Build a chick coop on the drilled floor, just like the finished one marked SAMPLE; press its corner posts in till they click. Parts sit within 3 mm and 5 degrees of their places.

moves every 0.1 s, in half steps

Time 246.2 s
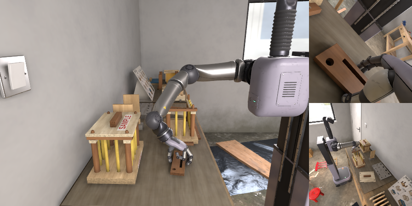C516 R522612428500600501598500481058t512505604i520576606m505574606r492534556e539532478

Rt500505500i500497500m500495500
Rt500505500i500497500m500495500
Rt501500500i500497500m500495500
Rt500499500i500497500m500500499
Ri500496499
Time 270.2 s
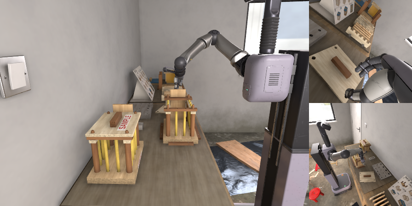C516 R532569565486599503526501597037t512514604i520563605m505564605r492534555e590491573

R496600594497514485500
R496604588497514485500
R497606584498514487500
R498602580498512487500
R500586565499510492500
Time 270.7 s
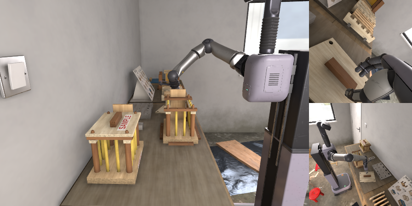C516 R532592584498600501536500593037t512514604i520563605m505564605r492534555e584504576

R500564550
R501536527500502500500
hold
R502502501
hold
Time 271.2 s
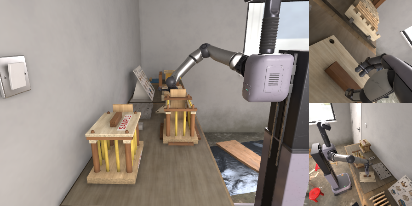C516 R532601591500600500538500593037t512514604i520563605m505564605r492534555e581509576

hold
R503510497
R504522498
R504530498
R503530500
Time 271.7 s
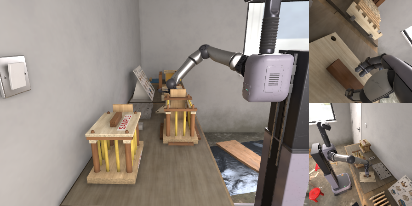C516 R532605591500600500538500593037t512514604i520563605m505564605r492534555e580511576

R501526498
R501520498
hold
hold
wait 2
Rt500505500i500495500m500495500
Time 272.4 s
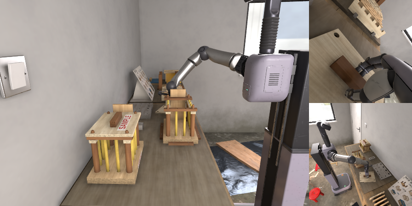C516 R532608591500600500538500593037t512515604i520563605m505564605r492534555e578513575

hold
Rt500505500i500495500m500495500
Rt500504500i500495500m500495500
Rt500503500i500495500m500495500
Rt500503500i500495500m500495500
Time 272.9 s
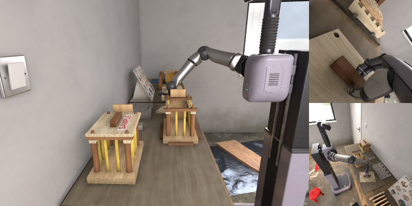C516 R532608591500600500538500593022t513521604i520556605m505556606r492534555e578513575

Rt500503500i500495500m500494500
Rt500504501i499500500m500494500
Rt500503500i499498500m500498499
Rt501511497i499495498m500496497r500500499
Rt502518494i499490497m500492495r500500497
Rt502519493i499490496m500490495
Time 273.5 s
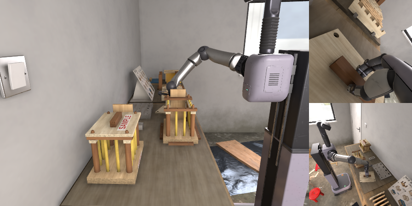C516 R532608591500600500538500593017t513523604i520553605m505553605r492534553e578513575

R501484498t502519494i498489497m499489496
R501460498r500500498
R501426498500504500500r500500498
R501392498501510498500t501520493r500500498
R503370497501518498500
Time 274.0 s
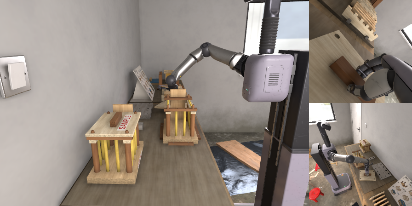C516 R532595591500600501541500591017t513523604i519553606m504552605r492534550e582508576

R503360497500528500500m500491496r500500498
R503358497500534500500e528458500
R500356497500536500500
R502358488498538499500r500501499
R505362470498538499500
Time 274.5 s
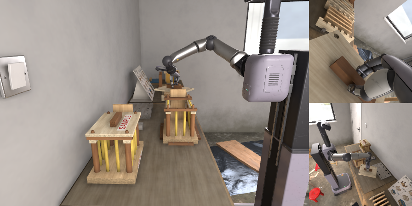C516 R532565590500600500563500578017t512523604i519553606m504553605r492534548e589498576

R512382439501538498500e499442457
R518412408501538498500e492432441
R524442382501538498500i499489496r500501499e487430429
R526466367500538500500e487440429
R527480360500538500500e486456436
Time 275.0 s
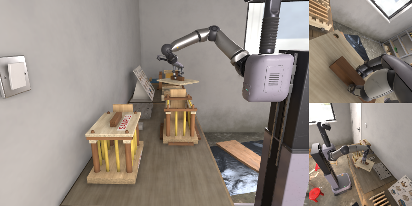C516 R536550569500600500582500558017t512523604i520552605m505553605r492536547e588485564

R527486360500540500500e486468446
R528488359498540499500e485476450
R528488359498540499500e485482459
R528488359498538499500e485486459
R527486357500538500500
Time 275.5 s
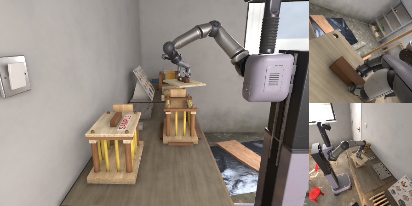C516 R542547539500600500595500532017t512523604i520552605m505553605r492536547e585479554

R515488358500538500500
R497488358500540500500e466504445
R469492366498538499500e445530456
R442496380498538499500e426556464
R434516405497534500500e421570472
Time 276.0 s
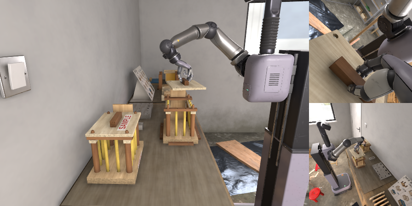C516 R537545511501600501600499505017t512523604i520552605m505553605r492536547e576481543

R443548434497526500500e431578489
R464570459499518502500e448570500
R483574480
R496558492499506502500
hold
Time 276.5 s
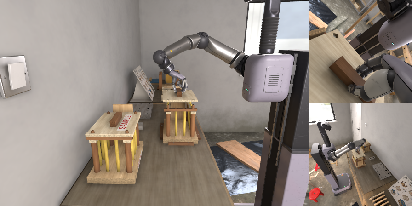C516 R531558505501600500600499494017t512523604i520552605m505553605r492536547e566494541

hold
hold
R501500498
hold
hold
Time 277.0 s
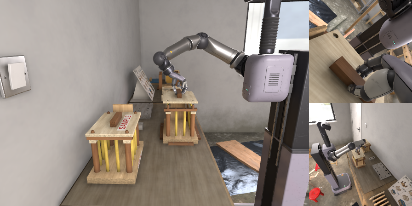C516 R531559505500600500600500494017t512523604i520552605m505553605r492536547e566495542

R504502498503500500500
R506506500504502498500
R506514500
R504518498
R504524498501500498500
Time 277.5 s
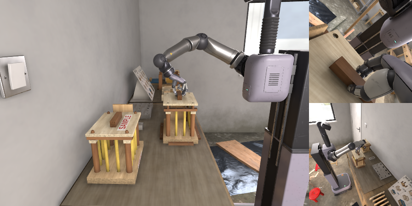C516 R531562505501600501600499493017t512523604i520552605m505553605r492536547e565496542

R504528498e490520505
R503524497e491522508
R501516498e492520512
R501508498
hold
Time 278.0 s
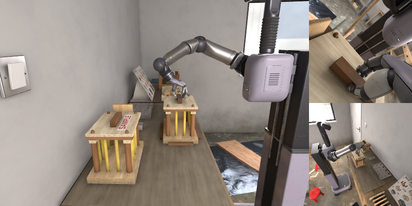C516 R531566505502600502600498493017t512523604i520552605m505552605r492536547e563500543

hold
Rt501520493i499491497r500501500
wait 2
Rt500510497i499495498m500495498
R501504498t501500500i499500500m500499500r500499500
Rt500499500i500502500m500502500
R501498498t500498500i500503500m500503500
R501478498t500497500i500504500m500504500
R503454500t500493500i500509500m500509500r500499502
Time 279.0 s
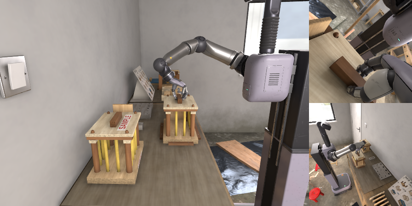C516 R531566505502600502600498493023t512520604i520555605m505555605r492536547e563500543

R508430499t501486500i500515500m500515500r500499504
R520420501t501489500r500498505
R547428506r500499505
R575442514t500498500m501503500r500500504
R599458519r500500503
